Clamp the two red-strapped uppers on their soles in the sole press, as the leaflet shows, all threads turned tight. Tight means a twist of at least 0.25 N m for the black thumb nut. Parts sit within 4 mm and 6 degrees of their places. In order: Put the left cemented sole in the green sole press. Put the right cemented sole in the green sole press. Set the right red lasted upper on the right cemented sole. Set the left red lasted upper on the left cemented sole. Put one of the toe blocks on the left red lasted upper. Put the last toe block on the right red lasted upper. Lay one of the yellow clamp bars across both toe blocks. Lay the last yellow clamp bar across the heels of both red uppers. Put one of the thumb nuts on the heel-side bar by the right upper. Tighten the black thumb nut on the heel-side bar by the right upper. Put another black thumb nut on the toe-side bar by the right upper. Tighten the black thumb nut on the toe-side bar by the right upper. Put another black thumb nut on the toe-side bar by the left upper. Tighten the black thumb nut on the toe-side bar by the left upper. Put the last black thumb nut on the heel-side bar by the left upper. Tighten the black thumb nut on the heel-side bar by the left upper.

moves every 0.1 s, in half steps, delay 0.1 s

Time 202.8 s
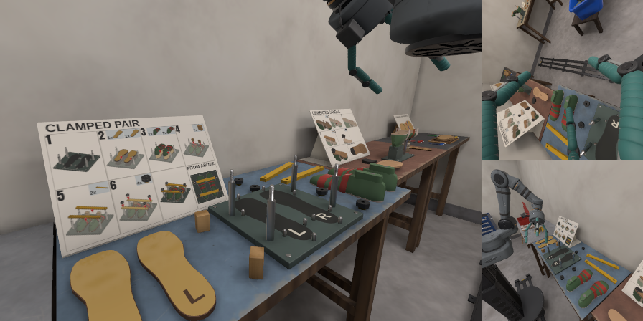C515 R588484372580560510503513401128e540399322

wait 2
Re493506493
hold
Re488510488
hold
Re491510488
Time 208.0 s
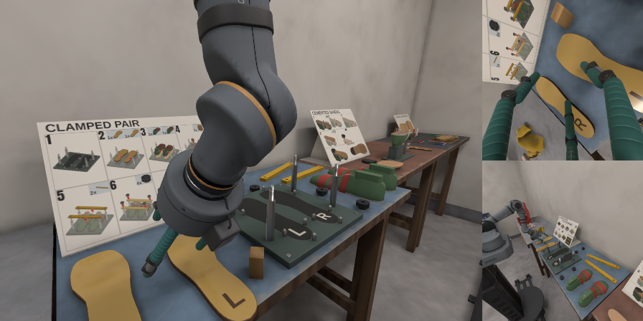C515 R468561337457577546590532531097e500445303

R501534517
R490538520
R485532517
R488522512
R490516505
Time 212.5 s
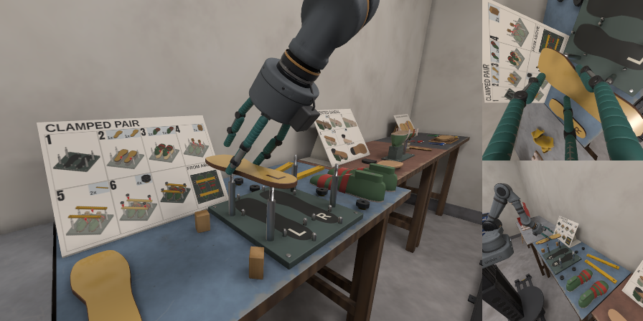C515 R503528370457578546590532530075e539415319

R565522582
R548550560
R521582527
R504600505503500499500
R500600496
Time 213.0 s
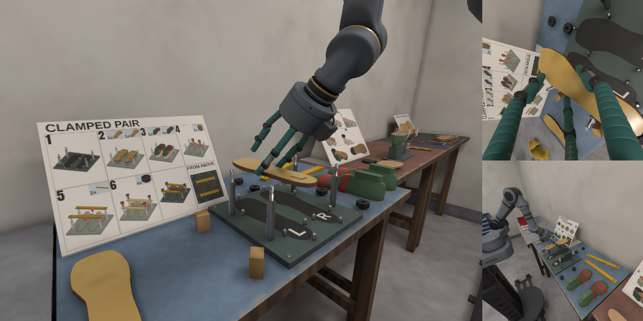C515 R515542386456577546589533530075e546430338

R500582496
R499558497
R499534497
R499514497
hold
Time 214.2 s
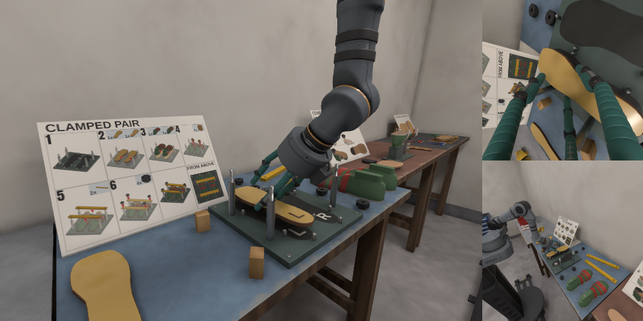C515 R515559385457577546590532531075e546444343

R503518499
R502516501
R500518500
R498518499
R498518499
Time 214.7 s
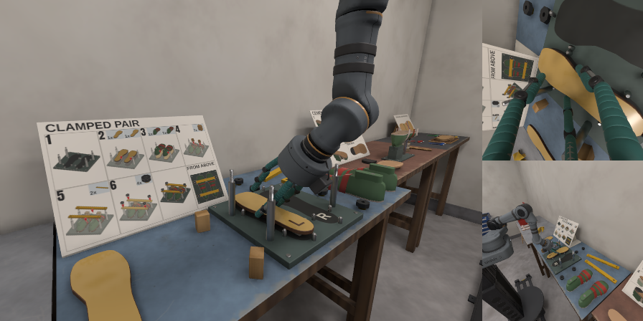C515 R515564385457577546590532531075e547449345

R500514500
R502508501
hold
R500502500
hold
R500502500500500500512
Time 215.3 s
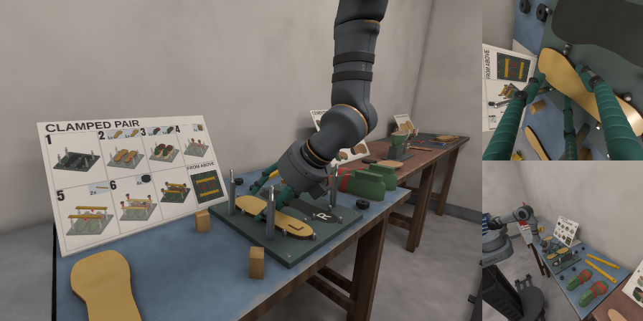C515 R515566385457577547590532531075e546450346

hold
hold
hold
hold
hold
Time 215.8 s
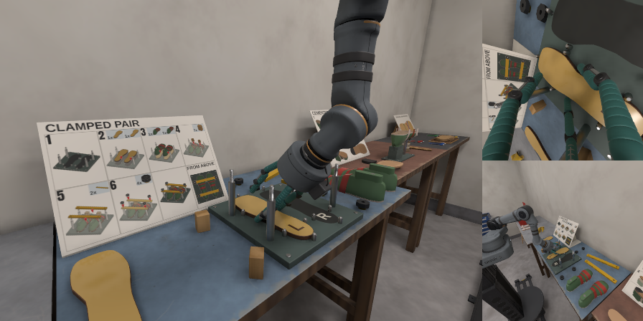C515 R515566385457577547590532531086e547451346

R501486498
R501466498
R500440500
R497422498
R489414491
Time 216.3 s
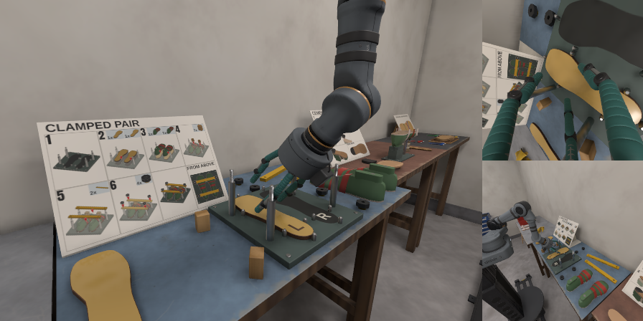C515 R515554385457577547590532531087e546439341

R476420478500502500500
R452446456500504500500
R429472436499504502500
R419490425500504500500
R419496425500506500500
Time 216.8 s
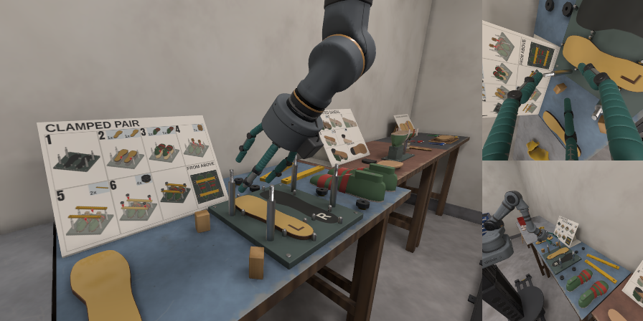C515 R501541372458577548591532527087e534427325

R422498424500506500500
R422498424500506500500
R420502423500506500500
R421506426500506500500
R421510426500504500500
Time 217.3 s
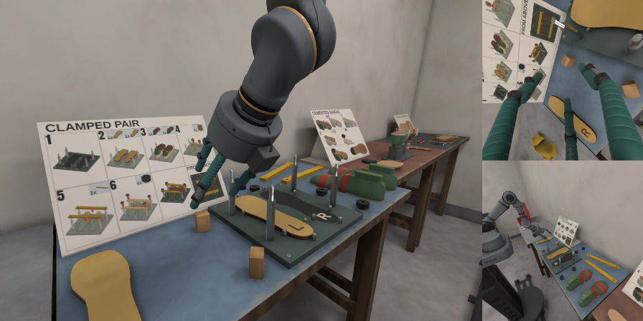C515 R479542352461577550592532522087e516427305

R424514425501504498500
R424516425503506499500e417516440
R423520427502506501500e419522441
R427530432500506500500e433534438
R431538429500504500500
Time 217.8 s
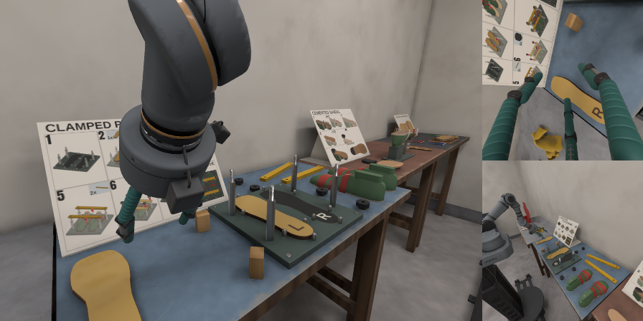C515 R458547332464577553593532517087e496433287

R441546440500504500500
R451552454e452550464
R472548473499502502500
R488538488
R498520496
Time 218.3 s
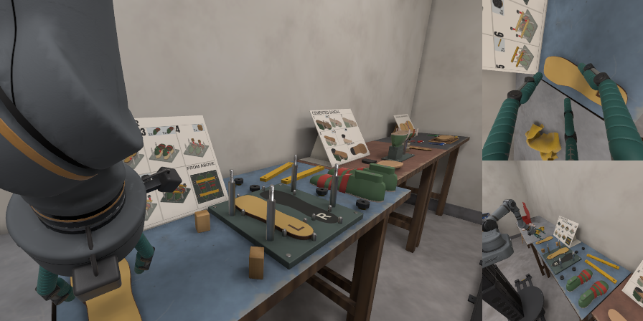C515 R448560321466577554594532514087e485445278

hold
hold
hold
R500500500
hold
hold
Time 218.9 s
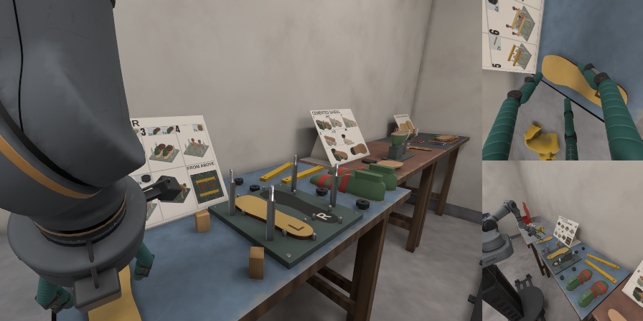C515 R447560321465577554593532515087e485446278

R495510509500500500510
R491524518
R488534523
R484536523
R487532518500500500500
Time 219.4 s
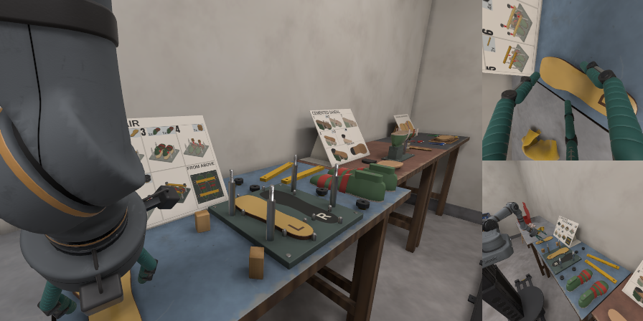C515 R445567326465577554594532515097e482453282

R493522512
R496510507
hold
R499502502
hold
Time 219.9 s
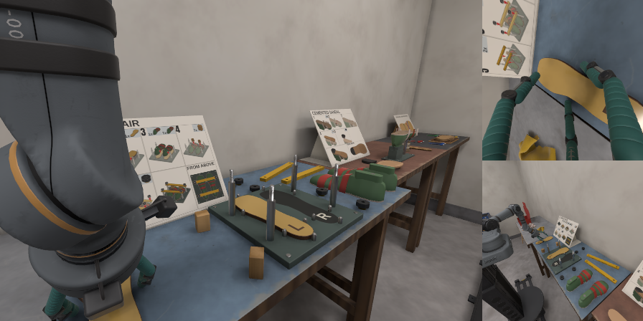C515 R444570327465577554594532515097e481456284

R500502500502500501490
R500502500502500501490
R499502502500500500490
R499502502500500500471
hold
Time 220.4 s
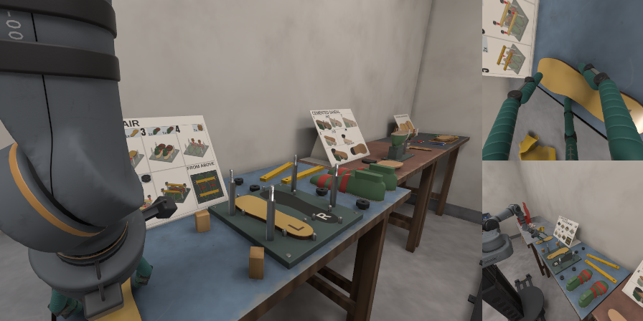C515 R444570327465577554594532515083e481456284

hold
hold
hold
hold
hold
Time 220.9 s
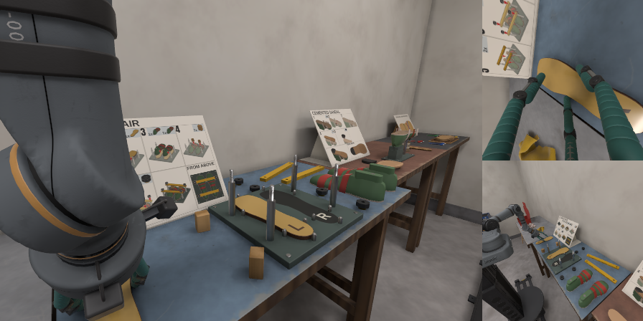C515 R444570327465577554593532515075e481456283

R499498502
R499484502
R499464502
R507438504
R516418512
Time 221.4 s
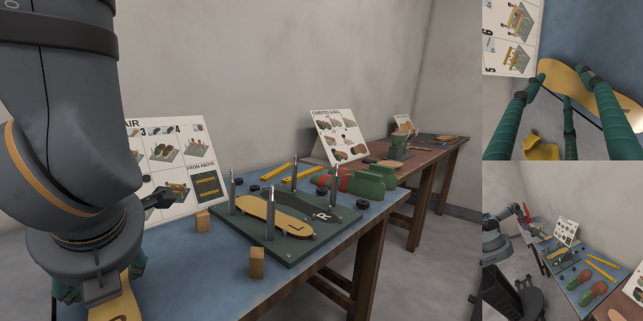C515 R444562328465576554593532515074e483449284

R531410526
R546412540e554416523
R560422551e559426534
R569434559e562438540
R575446565
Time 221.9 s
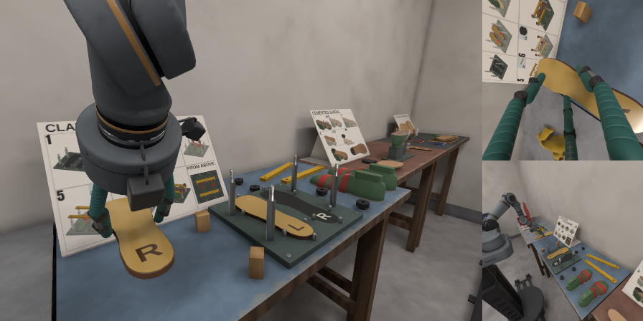C515 R457540338464576554593533515074e497427291

R580456565
R581464566
R582470569
R584476570e567476551
R585482571e574486540
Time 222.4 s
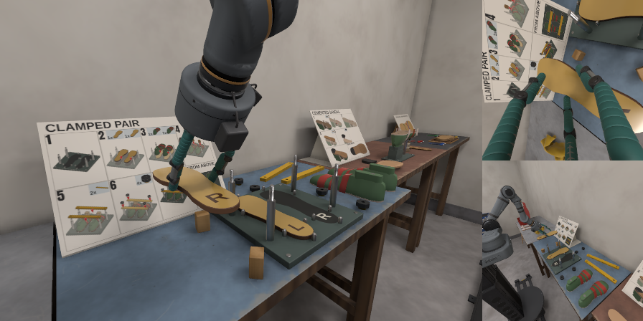C515 R480531356465577554593532515074e515417306

R588486570e574492543
R588488570
R585496571e567500543
R584500573
R588502568501502498500
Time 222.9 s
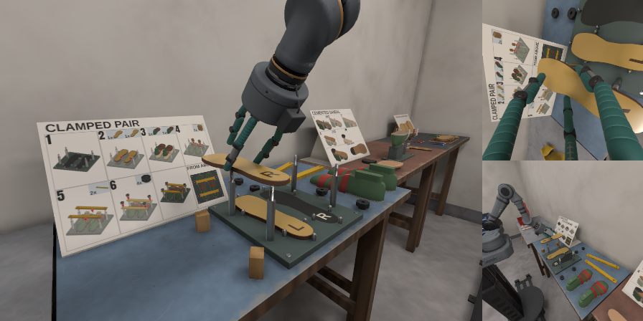C515 R503529376465577554593532515074e534416318

R586504569
R584512573
R585516571
R585522568
R581534564
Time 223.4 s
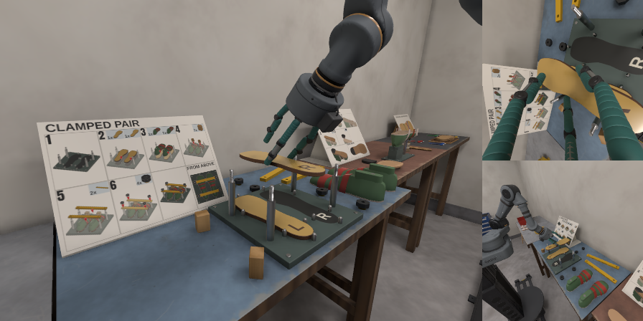C515 R527533395465577554594532515074e550420336

R570552557500500500500
R556570546
R532582524
R509584505
R499568497
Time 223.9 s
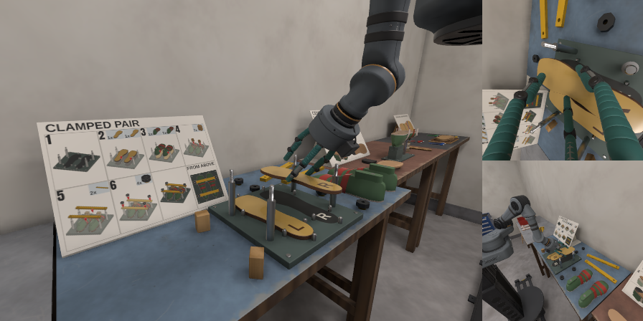C515 R539552405465576554593533515074e561438352

R498546496
R499522497
R499508497
R498500499
hold
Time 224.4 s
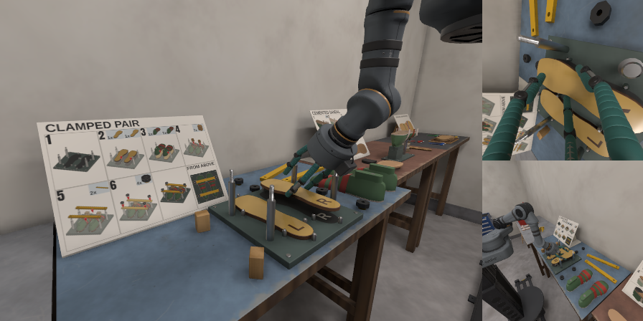C515 R539558404465577554594532515074e561444353

hold
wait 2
R500506500
R500514500499498502500
R500516500
R499518497
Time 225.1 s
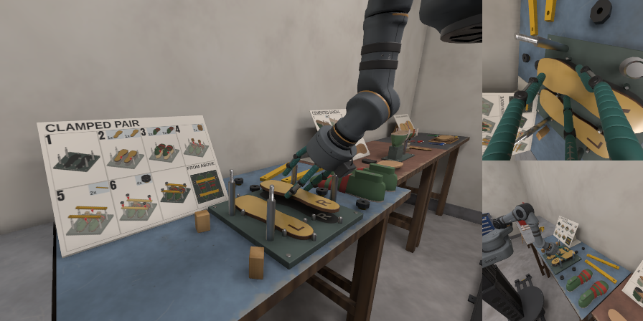C515 R539560404465577554593533515074e562446355

R499518497
R501518498
R502516501
R500516500
hold
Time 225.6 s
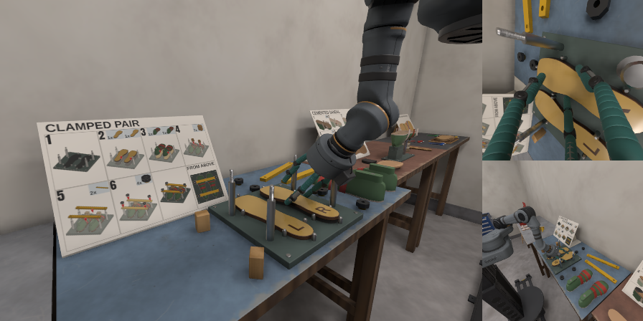C515 R539565404464577553593533515074e563451356

R500502500
hold
hold
hold
R500502500500500500512
hold
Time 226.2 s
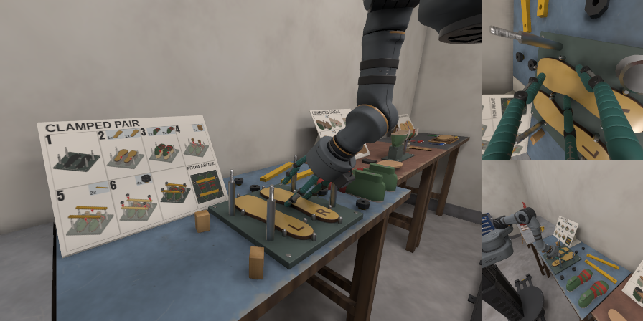C515 R539566404465577554593533515074e562451356

hold
hold
hold
hold
R498486499500500500504
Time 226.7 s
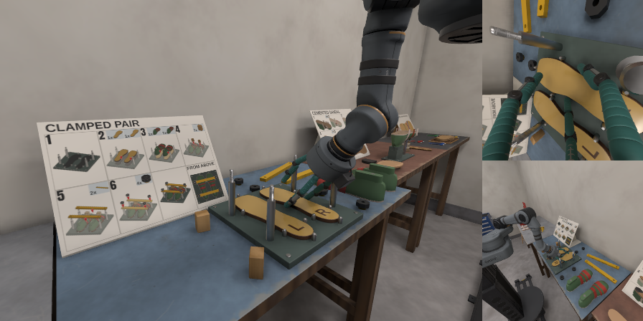C515 R539566404465577554593532515086e562451356

R498466499
R500438500
R503420502
R515408507
R531406514
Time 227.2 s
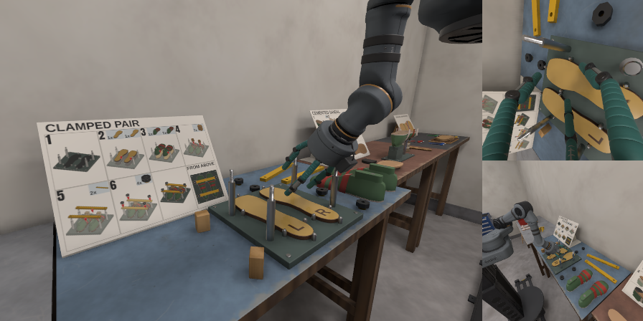C515 R540551404465577554593532515091e562435351

R557420526
R578438534498498499500
R593458540
R599472544
R602484544
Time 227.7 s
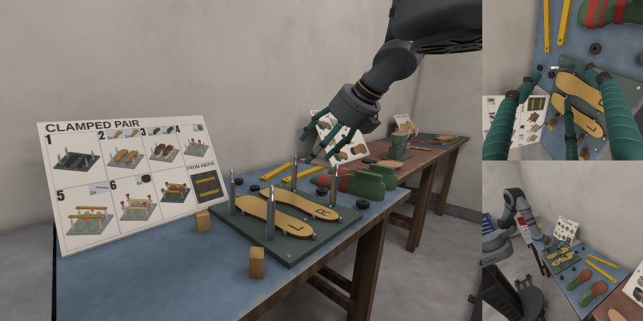C515 R558534412465577553594531515090e574422353

R600492543
R600502543500498500500
R600512543
R597526541
R590540537
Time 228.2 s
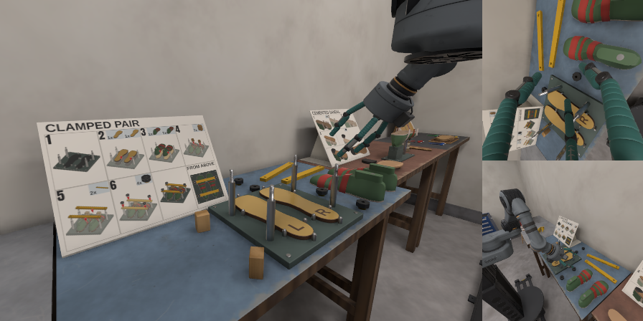C515 R586534423465578552593532516091e595428363

R568554530
R544564520
R520558510
R503542502
R498522499
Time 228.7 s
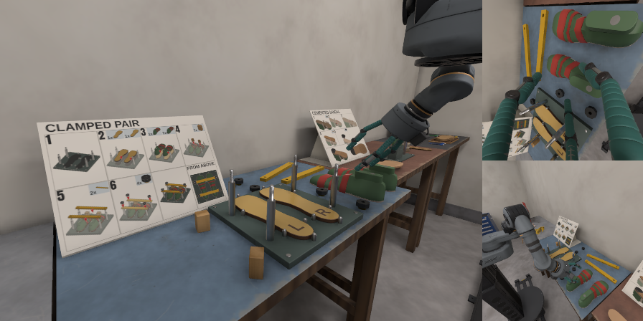C515 R599549429464577552593532517091e606441369

hold
hold
hold
hold
R495512509498500499500
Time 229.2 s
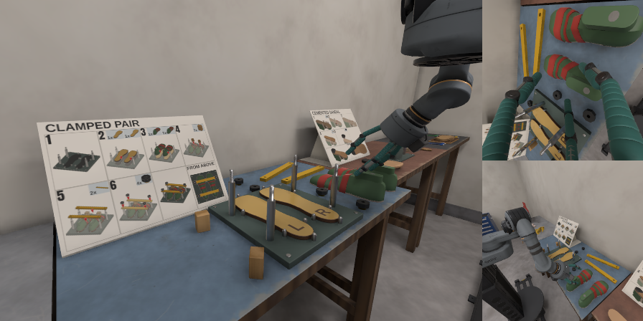C515 R599551429465577553593532516090e605442369

R490526517
R482540526
R479546530
R479548530
R483544525
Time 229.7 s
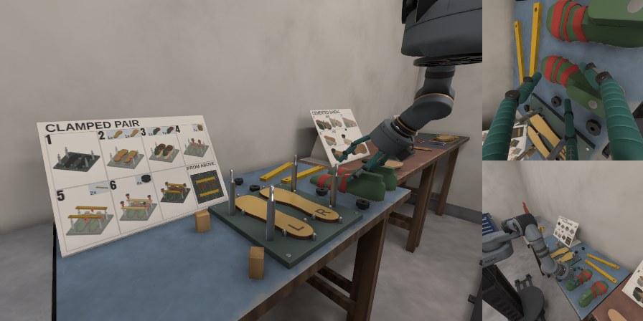C515 R595561435465578552593532516091e603452375

R486534519
R492524514
R496512507
hold
hold
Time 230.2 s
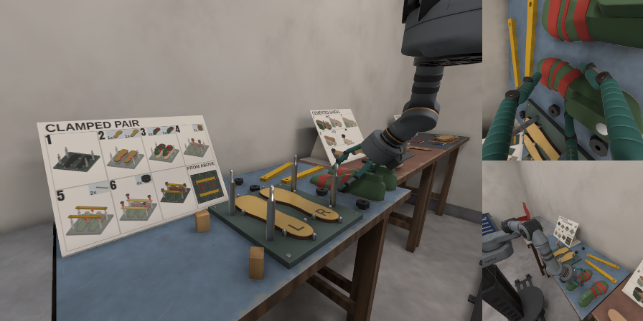C515 R592567439465578552594531516091e602457377

R500500500500502500465
hold
R500500500500500500500
hold
hold
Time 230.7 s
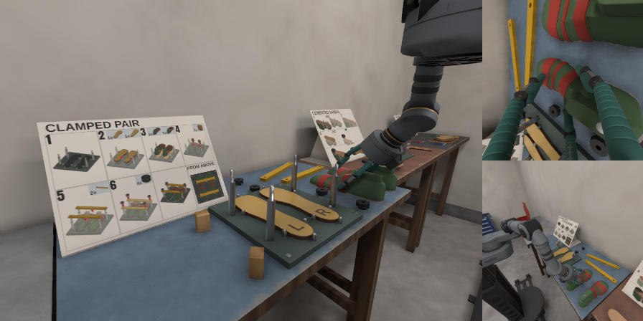C515 R593567439465578552594531516070e602457377

hold
hold
hold
R499496502
R499484502
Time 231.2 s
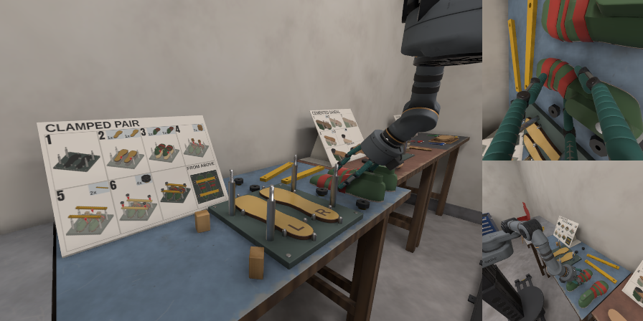C515 R593567439465578552594531516069e602457377

R500466500
R499440497
R494420491
R483408485
R469404478
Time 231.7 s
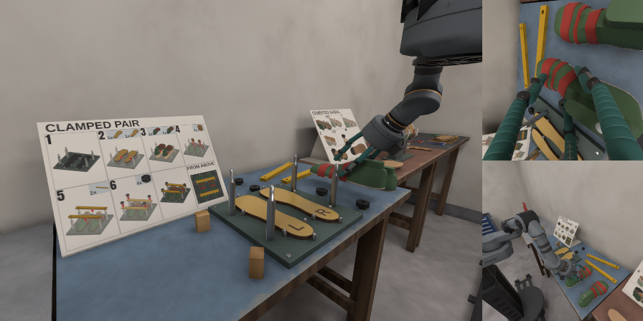C515 R591551437466578552594531515068e598443374

R455408470
R444418461
R435430453499500502500
R428440449
R423452446
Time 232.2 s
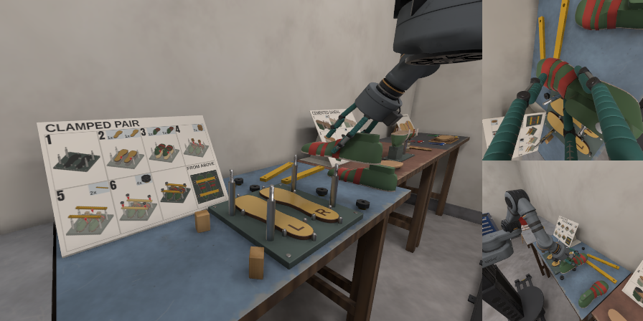C515 R575530427466578553594531514068e583423361

R420462444502500501500
R417472440
R414478438e434476443
R415486439
R417496440
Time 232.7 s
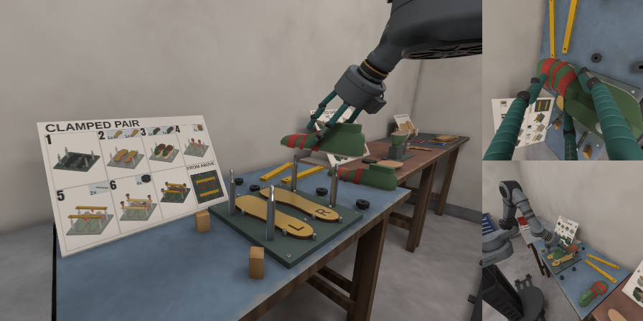C515 R553524411466577554594531514068e566414346

R426518448499500502500
R441542459
R468572476497500501500
R492590490
R504592498
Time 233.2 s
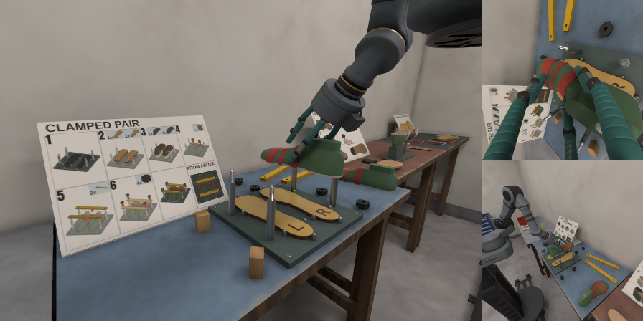C515 R540539402466578553594532514068e560425346

R503580499
R501556498
R501536498
R503516499
hold
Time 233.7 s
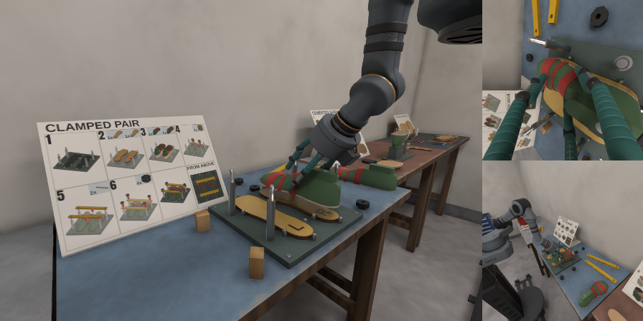C515 R540554402466578553594532514068e561438351

hold
hold
hold
hold
R501506498
R501518498501500498500
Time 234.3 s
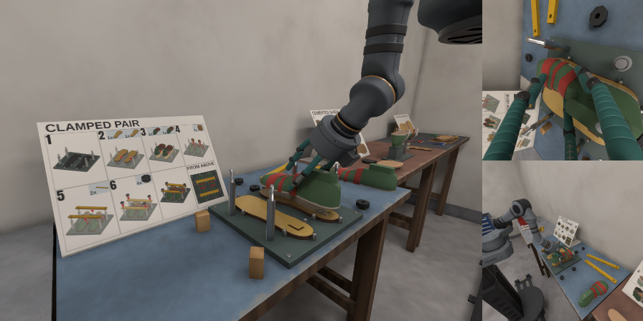C515 R540554402466578553594532514068e561439352

R501524498
R501522498
R501518498
R501512498
R501504498
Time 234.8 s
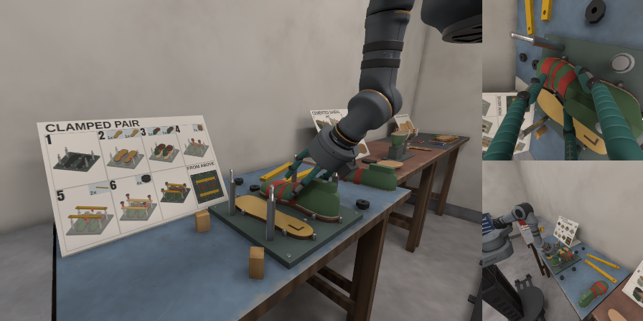C515 R540560402467578553594531514068e562445353

hold
hold
R500504500500500500516
hold
hold
hold
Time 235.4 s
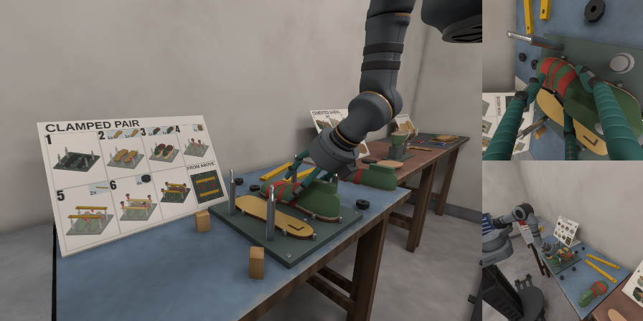C515 R540561402466578553594531514080e562445353

hold
hold
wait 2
R500482500
R500462500
R503440499
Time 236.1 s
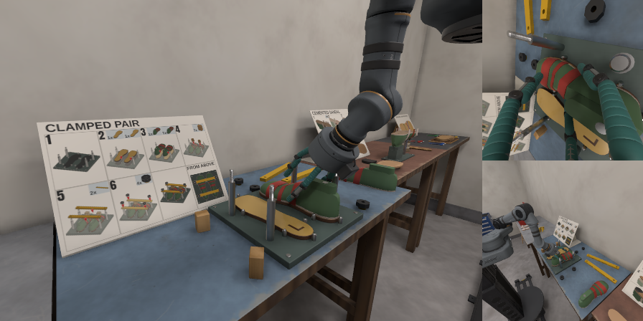C515 R540558402467578553594531514085e562441352

R510422504
R529416518500498500500
R551422531500496500500
R572436544499494502500
R584450551499494502500
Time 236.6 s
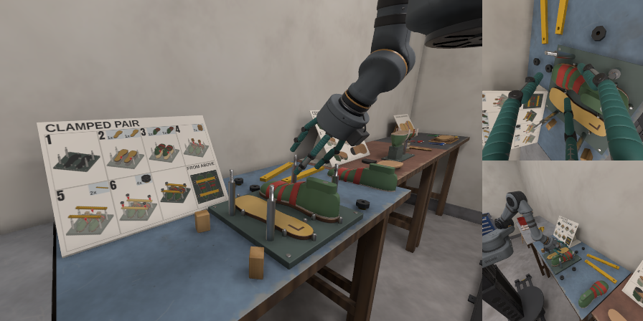C515 R548538407466578553594530515085e567424350

R590464553501494503500
R592474552501492503500
R597482552500492500500
R598488555502494501500
R595494556502494501500
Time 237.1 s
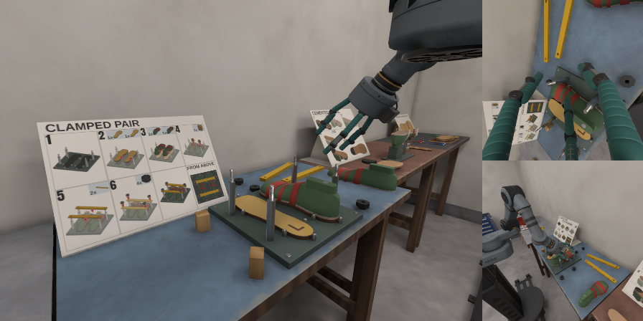C515 R573530421463578550593531521085e586422360

R593500555502494501500
R594506553502494501500
R596510554502494501500
R593516555502494501500
R591524554503496499500
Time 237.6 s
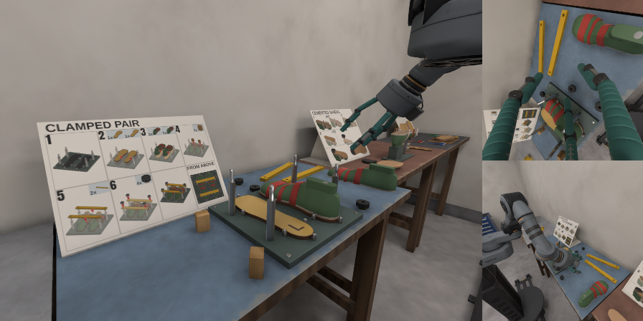C515 R599531436458578547591532527085e607432371

R588536552503496499500
R583544548503496499500
R568556542504496500500
R553562532
R530556521503500499500
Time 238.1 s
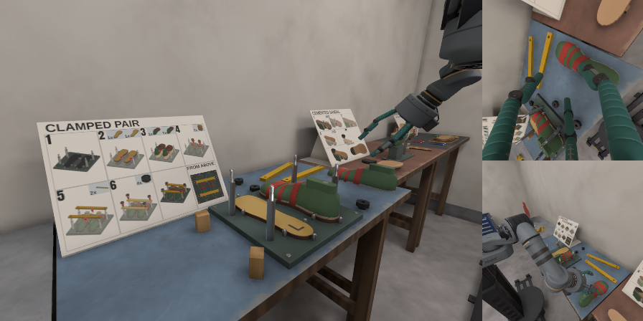C515 R621543448455577545589533533085e625452379

R511540509
R500520504
R499506502
hold
hold
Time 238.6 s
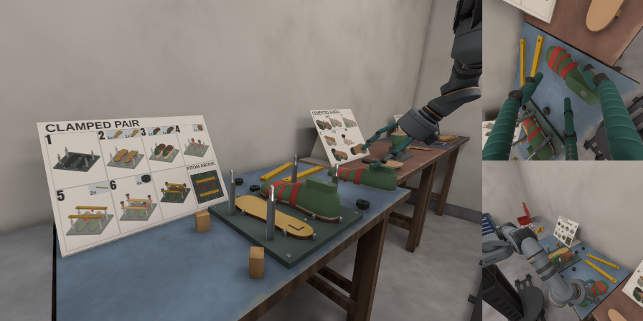C515 R624550449455577546589532533085e627457380

hold
R492512509500502500506
R485524517499504502500
R477540526
R475548529502502501500
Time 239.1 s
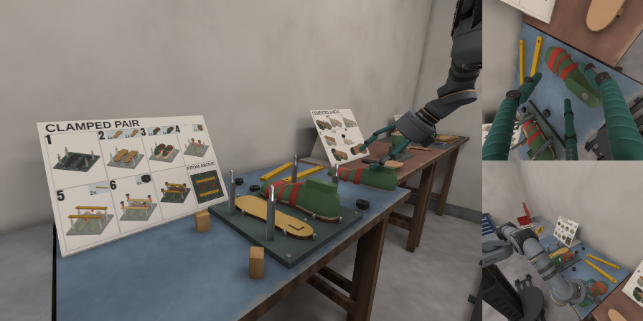C515 R622554452456577546589533531091e626462382

R474550527
R478546521
R482536517
R489524514
R496510507
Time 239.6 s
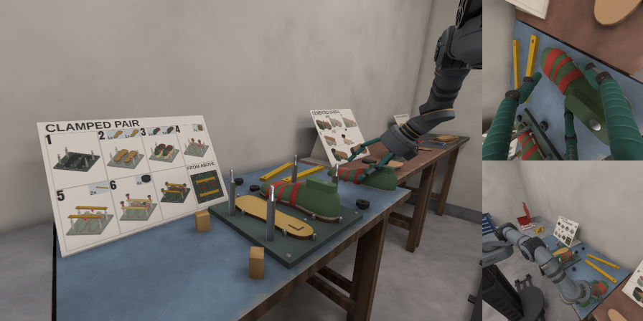C515 R616566458455576547589533531091e623473386

R499504502
hold
hold
R500500500500500500465
hold
